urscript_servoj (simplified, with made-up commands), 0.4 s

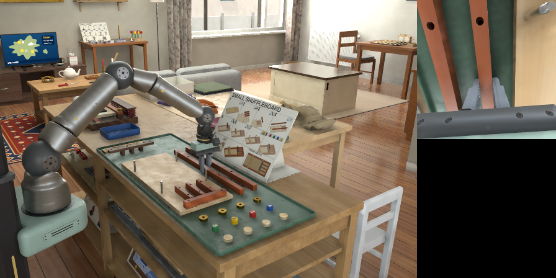R joints 2 49 -27 82 24 55 72, 614 -200 22, 0 0 -100, -96 29 0, 19. Torso joints 407. Base. Camera -558 -1156 693, 73 59 -34, 63 -78 0
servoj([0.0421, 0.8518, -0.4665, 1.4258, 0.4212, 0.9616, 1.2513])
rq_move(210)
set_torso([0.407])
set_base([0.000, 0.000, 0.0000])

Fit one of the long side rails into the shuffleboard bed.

servoj([0.0174, 0.7499, -0.5001, 1.4325, 0.3814, 1.0540, 1.2713])
rq_move(255)
set_base([0.000, 0.000, 0.0002])
